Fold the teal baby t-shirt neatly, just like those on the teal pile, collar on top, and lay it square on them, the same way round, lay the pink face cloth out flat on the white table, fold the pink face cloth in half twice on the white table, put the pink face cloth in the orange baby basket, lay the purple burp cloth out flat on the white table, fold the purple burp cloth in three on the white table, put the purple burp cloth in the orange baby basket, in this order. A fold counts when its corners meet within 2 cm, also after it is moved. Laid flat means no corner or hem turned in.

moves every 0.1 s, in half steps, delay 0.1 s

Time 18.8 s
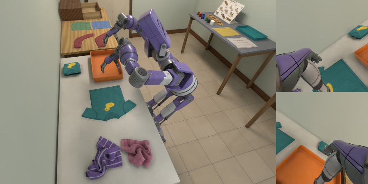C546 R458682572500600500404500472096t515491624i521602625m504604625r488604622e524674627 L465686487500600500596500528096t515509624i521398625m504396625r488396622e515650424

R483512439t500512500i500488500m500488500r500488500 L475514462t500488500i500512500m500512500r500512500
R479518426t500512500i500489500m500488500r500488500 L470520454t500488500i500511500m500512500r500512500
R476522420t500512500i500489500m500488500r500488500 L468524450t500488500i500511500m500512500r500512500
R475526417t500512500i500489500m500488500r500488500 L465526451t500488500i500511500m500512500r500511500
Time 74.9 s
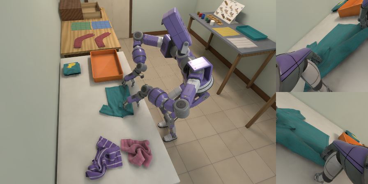C546 R498753515498600499401498489050t515514624i521580625m504580625r488580622e516675587 L507753458500600500600500503089t515505624i521401626m504402625r488401622e582691403

R503500502 L512500503
R503502502 L511500502
R504500501 L511500502
R504500501 L511502502
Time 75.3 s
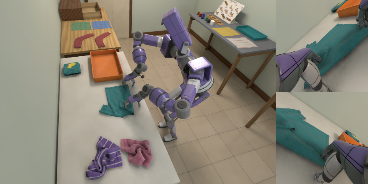C546 R499753515498600499401498489050t515514624i521580625m504580625r488580622e516675587 L509753458500600500600500503089t515505624i521401626m504402625r488401622e583691403

R504500501 L511502502
R503502502503502499500 L511502502
R503502502 L511500502
R503500502500500500500 L511500502501502498500
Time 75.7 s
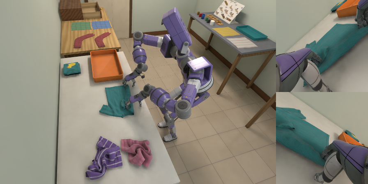C546 R499753515498600500401498489050t515514624i521580625m504580625r488580622e516675587 L511753459500600500600500503089t515505624i521401626m504402625r488401622e584692402

R503500502m499500500 L511500502
R503500502 L512500503
R504500501 L512500503
R504500501 L511500502
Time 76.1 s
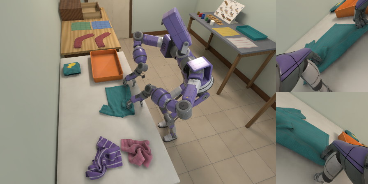C546 R500753515498600500401498489050t515514624i521580625m504580625r488580622e516675587 L514753459501600500600499502089t515505624i521401626m504402625r488401622e586692402

hold
R502502501 L503500499
hold
hold
R500492500501500498500 L506500499
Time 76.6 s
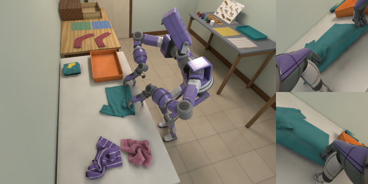C546 R501754516498600500401498489050t515514624i521580625m504580625r488580622e516675587 L515753459501600500600499502089t515505624i521401626m504402625r488401622e586692401

R497482501501500496500m501499500 L510496499
R497470501501498496500 L510480499499498502500
R498462499501496498500 L503464499
R497458498500494500500 L498454499e498472496
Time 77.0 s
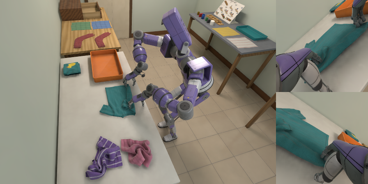C546 R500750516500600500401500488050t515514624i521580625m504579625r488580622e516673588 L516751459500600500600500503089t515505624i521401626m504402625r488401622e588691401

R492458497500492500500 L492452497
R483460496500492500500 L478454497
R476464494500494500500 L464460496501498498500
R467466493500494500500e505486510 L449464493500496500500
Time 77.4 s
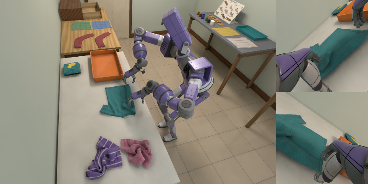C546 R499742515500600500401500483050t515514624i521580625m505579625r488580622e517667590 L514742459500600500600500503089t515505624i521401626m504402625r488401622e586686400

R462468489500494500500 L441468492500496500500
R459474490500494500500 L434474491500496500500
R457480489500494500500 L434482491500496500500
R459488490500494500500 L436490489500496500500e466490519
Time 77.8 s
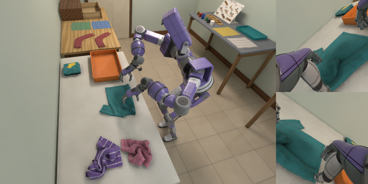C546 R491735513500600501402501479050t515514624i521580625m505579625r488580622e518664591 L503735457500600500600500506089t515505624i521401626m504402625r488401622e580684403

R463496490 L442496491499496502500
R465500492499496502500 L444500490499496502500
R465504492 L444502490
R465506492500496500500 L446506488502498501500
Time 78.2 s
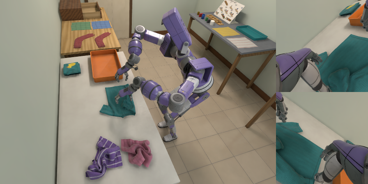C546 R483734511500600501403500476050t515514624i521580625m505579625r488580622e517664589 L490734455500600500600500508089t515505624i521401626m504402625r488401622e572683408

R465510492500496500500 L444508490502498501500
R463512490 L444512490500498500500
R466516490499498502500 L444516490499498502500e466504530
R468518491500498500500 L447518490499498502500e469504530
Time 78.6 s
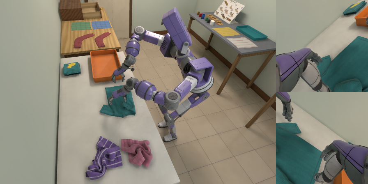C546 R476736509500600501404501474050t515514624i521580625m505579625r488580622e516665587 L479735453501600501600499510089t515505624i521401626m504402625r488401622e566684413

R473518494500498500500 L456518491499498502500e473508528
R477514495 L467516493e482506520
R485512497 L477512495
L488506497
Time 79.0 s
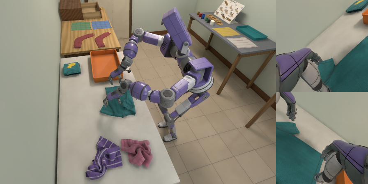C546 R470739508500600501404501472050t515514624i521580625m505579625r488580622e515667584 L469739451500600500599500511089t515505624i521401626m504402625r488401622e560685419

R498502499
hold
hold
B501500500
B510500500
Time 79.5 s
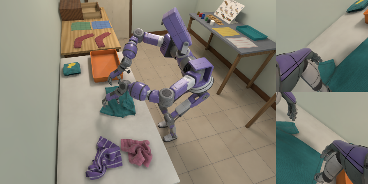C546 R469740508500600500404500472050t515514624i521580625m505579625r488580622e515667583 L468740451500600500599500511089t515505624i521401626m504402625r488401622e560685420

B523500500
B533500501
B531500501
B519500500
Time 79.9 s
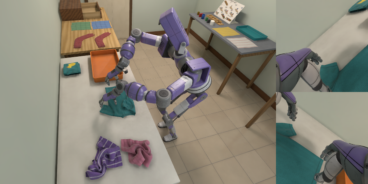C546 R462740505500600500404500472050t515514624i521580625m505579625r488580622e508667581 L461740448500600500599500511089t515505624i521401626m504402625r488401622e552685417

hold
hold
R504498501
hold
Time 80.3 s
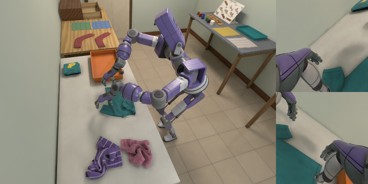C546 R457740504500600500404500472050t515514624i521580625m505579625r488580622e503667579 L456740447500600500599500511089t515505624i521401626m504402625r488401622e548685416

hold
hold
hold
hold
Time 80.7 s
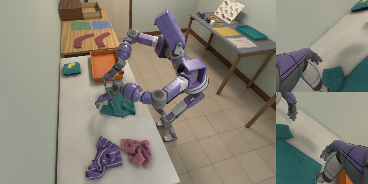C546 R457740504500600500404500472050t515514624i521580625m505579625r488580622e503667579 L456740447500600500599500511089t515505624i521401626m504402625r488401622e548685416

Rt500502500i500499500m499499500r500498500 L498502499t500498500i500501500m500501500r500501500
R498502499t500507500i500493500m499493500r500493500 L498502499500502500500t500493500i500506500m500507500r500507500
R497504501t500503500i500495500m500496500r500494500 L497504501500504500500t500488500i500511500m500512500r500512500
R497506501t500509499i500495500r500495500 L496504499500504500500t500489500i500511500m500512500r500512500
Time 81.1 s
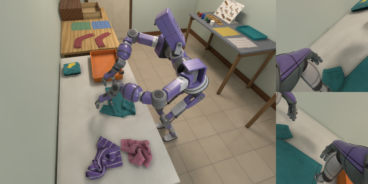C546 R457740504500600500404500472046t515516624i521578625m504577625r488578622e503668579 L456740447500600500599500511084t515503625i521403626m504404625r488403622e548686416

R497506501t500501500i500499500m500498500 L496506499500504500500t500489500i500510500m500512500r500512500
R496508499t500503500i500495500m500495500r500496500 L496508499500504500500t500489500i500511500m500512500r500512500
R496508499t500502500 L496508499500504500500t500490500i500511500m500512500r500512500
R496508502i500499500m500499500 L496508499500504500500t500490500i500511500m500512500r500511500
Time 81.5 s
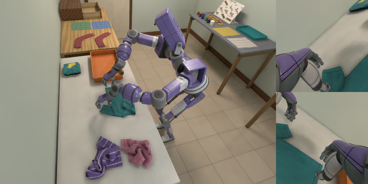C546 R457742504500600500404500472036t515521624i521573625m504572625r488572622e503668579 L455742447500600500600500508055t515489625i521418626m504420626r488419622e547686417

R497508501t501515497i500493499m500496499r500499500 L497508498500504500500t500491500i500506500m500505500r500505500
R497508501t500501500i500499500m500499500 L497508498t500496500i500506500m500504500r500504500
R497508501t500503500i500497500m500498500 L496508499500502500500t500497500
R497508501t499494502i500502501m500501501 L496508499500502500500t500498499i500503499
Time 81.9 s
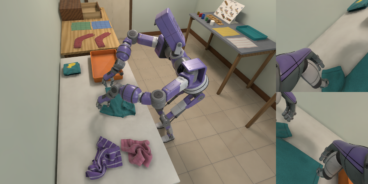C546 R456743504500600501404500472022t516531623i521567625m504568625r488570622e503669578 L454743447500600500600500505034t515478625i521428626m504430626r488429622e547687417

R497508501 L497508501500502500500t500492498i500505499m500503499
R497508501 L497508501500502500500t500499500i500501500m500501500
R497508501t500499500 L497508501t500496500i500503500m500501500
R497508501 L497508501500502500500t500502501i500498500m500499500
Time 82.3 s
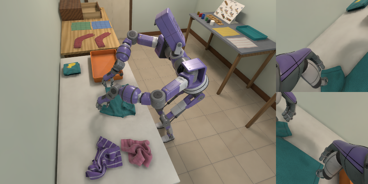C546 R455745504500600501404500472029t515525625i521569626m504569626r488570622e502670578 L453745447500600500600500503025t515473623i521433625m504432625r488430622e547688418

R498508499 L498508499m500499500
R498508499 L498508499
hold
R500504500 L497504501
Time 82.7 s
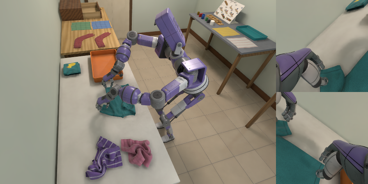C546 R455747504500600501404500472029t515525625i521569626m504569626r488570622e502671578 L453747446500600500600500503028t515475624i521431625m504431625r488430622e546689418

hold
hold
hold
R500500500 L501502498
R500504500500498500500 L503504499
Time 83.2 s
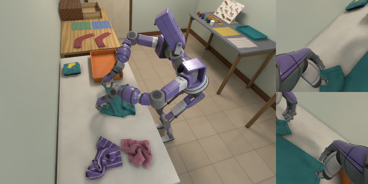C546 R455747504500600501404500472029t515525625i521569626m504569626r488570622e502671578 L453747447500600500600500503028t515475624i521431625m504431625r488430622e546689419

R500508500 L502508501
R500510500 L500510500
R500512500 L500512500
R500514500 L500514500
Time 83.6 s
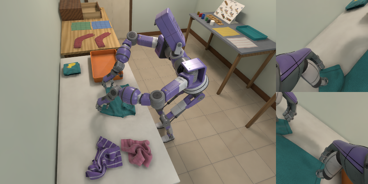C546 R455748504500600500404500471029t515525625i521569626m504569626r488570622e502672577 L453748447500600500600500503028t515475624i521431625m504431625r488430622e546690419

R500514500 L500514500
R500512500 L500514500
R500512500497500501500 L500512500
R500512500 L502510501
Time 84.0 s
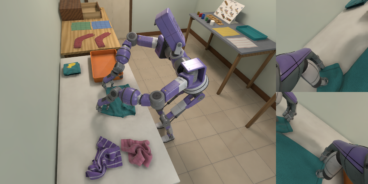C546 R455751504500600501404500471029t515525625i521569626m504569626r488570622e502673577 L453751447500600500600500503028t515475624i521431625m504431625r488430622e546691419

R500510500 L502508501
R500506500 L501506498
hold
L500502500
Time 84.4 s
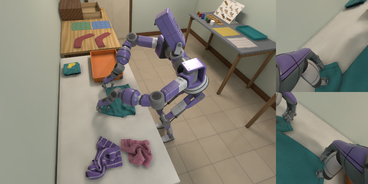C546 R455753504500600499404500471029t515525625i521569626m504569626r488570622e502674577 L453753447500600500600500503028t515475624i521431625m504431625r488430622e546692419

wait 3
R500502500 L500502500
R500504500 L500504500
R500506500 L500506500
R500506500 L500506500
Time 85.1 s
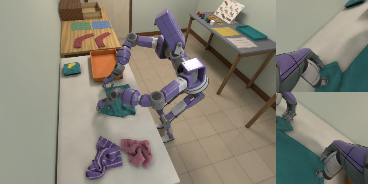C546 R455753504500600499404500471029t515525625i521569626m504569626r488570622e502675577 L453754447500600500600500503028t515475624i521431625m504431625r488430622e546693419

R500506500 L500508500
R500506500
R500508500
L500508500t499500500i500500501
Rm500501500 Lm500499500
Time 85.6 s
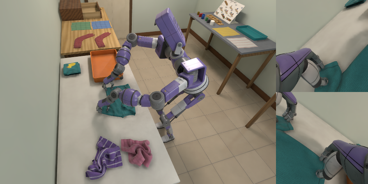C546 R455754504500600499404499471029t515525624i521568626m504569625r488570622e502675577 L453754447500600500600500503028t515475624i521432625m504432625r488430622e546693420

hold
Ri500501500 Li500499500
Rt501500500 Lm500499501
Rt501503500i500497500m500498500r500497500 Lt500497500i500503500m500502501r500503500
R500506500t500505500i500495500m500495500r500495500 Lt500495500i500505500m500504500r500505500
Ri500494500r500495500 Lt500495500m500505500r500505500
Rt500506500i500494500m500495500r500495500 Lt500495500i500506500m500505500r500505500
Rt500506500i500494500m500495500r500495500 Lt500495500i500506500m500505500r500505500
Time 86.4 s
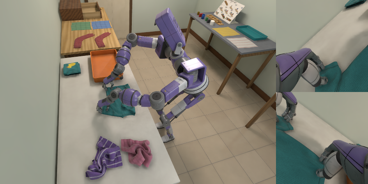C546 R455754504500600499404499471023t515527625i521565626m504565625r488565622e502675577 L453754447499600500600501503022t515472625i521435626m504435625r488435622e546693420

Ri500493500m500495500r500495500 Lt500495500i500506500m500505500r500505500
Rt500506499i500493499m500495500r500495500 Lt500495500i500507500m500505500r500506500
Rt500506499i500493499m500495500r500495500 Lt500495500i500507500m500505500r500506500
Rt500506500i500493500m500495500r500495500 Lt500494500i500507500m500505500r500506500
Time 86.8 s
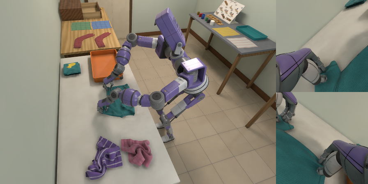C546 R455754504500600499404499471011t515532625i521558626m504559625r488559622e502675577 L453754447499600500600501503011t515467625i521440626m504441625r488441622e546693420

R500508500i500495500m500495500r500495500 L503508499t500494500i500508499m500505500r500506500
Rt500505500i500493499m500495500r500495500 Lt500494500i500509499m500505500r500506500
R502508501t500507499i500494498m500495500r500494500 Lt500493500i500508498m500506500r500506500
Rt501503499m500495500r500494500 Lt500492499m500506500
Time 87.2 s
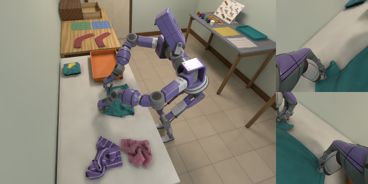C546 R455754504500600499404499471002t514536625i521552626m504553625r488553622e502675577 L453754447499600500600501503000t515462625i521447626m504446626r488448622e546693420

Rm500494499 Lt500496499i500504499m500506500
Rt502516495i499491497m500496498 Lt502483494i499511496m500504498
R502506501t503529488i498485493m501494495 Lt503470487i497518492m501507495
R502506501t505538482i497479490m501491494 Lt505460480i496523488m501509493
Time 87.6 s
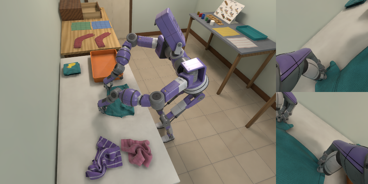C546 R455754504500600499404499471000t515535625i521551626m504550626r488547622e502675577 L453754447500600500600500503000t515462626i522449626m504451626r488452622e546693420

Ri497479490
Li494523489m501509495
R500508500
hold
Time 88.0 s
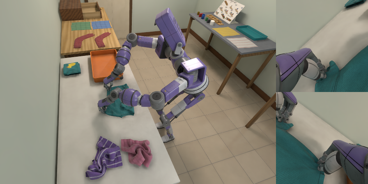C546 R455754504500600499404500471000t514539625i522551626m504550625r488547622e502675577 L453754447500600500600500503000t515460625i523448626m503451624r488452622e546693420

hold
R499502502 L500502500500500500500
R499496502502500501500 L500496500501498503500
R501494503501500503500 L503488499499498504500
R502490501499500504500 L504482501499496504500
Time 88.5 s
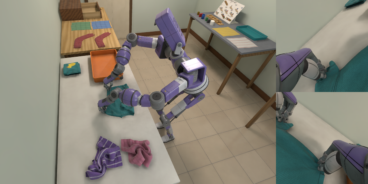C546 R455754504500600500404500471000t514539625i521551626m504550625r488547622e502675577 L453754447499600500600501503000t515460625i523449626m504451625r488452622e547693419

R503490502498500506500 L506476502498496506500
R502490501498500506500 L506478502500496507500
R503490502498500506500 L509478501500496507500
R503488502497500508500 L511478502501494506500
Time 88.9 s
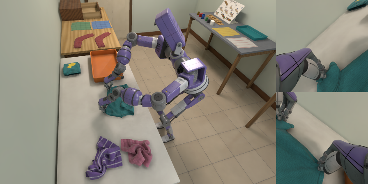C546 R455752504496600499404496471000t514539625i521551626m504550625r488547622e502674578 L454749447495600499600505506000t515459625i523449626m504451625r488452622e549692417

R504490501497500508500 L511478505499494504500
R504492501497500508500e502508508 L514480504498496506500
R504492501497500508500e502508508 L514480504498496506500
R505492503497500508500e502506508 L517482504499496504500
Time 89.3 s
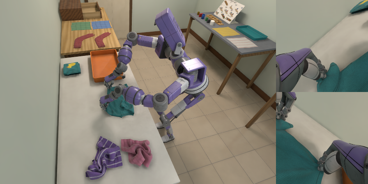C546 R456750504490599497405490471000t514539625i521551626m504550625r488547622e503674580 L456745448490600499599510509000t515459625i523449626m504451625r488452622e551691414

R506492502498500506500 L516482505499496504500
R506494502498500506500 L514486504501496503500e508488491
R503496499499500504500 L511488502501496503500e507490493
R502498501499500504500 L508494503
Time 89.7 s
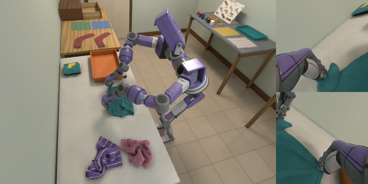C546 R457748505485599496405485472000t514539625i521551626m504550625r488547622e503675582 L459741448487599498598513512000t515459625i523449626m504451625r488452622e553690411

L506500502
hold
hold
hold
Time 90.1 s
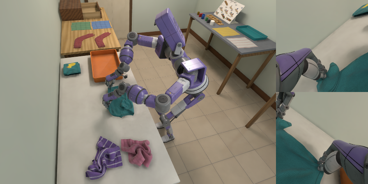C546 R457748505484599495406483472000t514539625i521551626m504550625r488547622e503675583 L461740449487599498598513513000t515459625i523449626m504451625r488452622e554689410

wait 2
R502498501499500502500 L503496502499498504500
R503498502499500504500 L509492504498498506500
R506496502498500506500 L520488506499496509500
R508494503497500508500 L524486506498494511500
R512492503497502512500t505535482i497478489 L530484510497492512500
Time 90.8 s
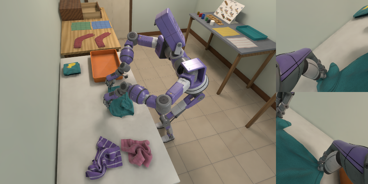C546 R458747505481598495406480472000t514539625i521551626m504550625r488547622e504675583 L462739449483598497597517515000t514459625i523449626m504451625r488452622e556690409

R514494504496502514500 L534484510497492515500
R514496504496500514500 L536488511497492515500
R514496504496500514500 L538492511497490515500
R514498504496500514500 L539496513497490515500e514510493
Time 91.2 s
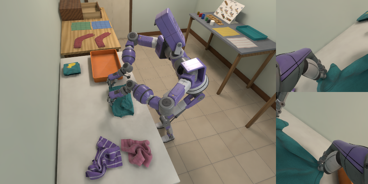C546 R460746506472596492408471473000t514540625i522551626m504550625r488547622e504677586 L469735451473596494594528520000t514459625i523449626m504451625r488452622e560691406

R514500504496500514500 L539500513497490515500
R516504505496500514500 L540506512495492516500
R516504505496500517500 L540510512495492516500
R516506505496500517500e500508500 L540512512495492516500
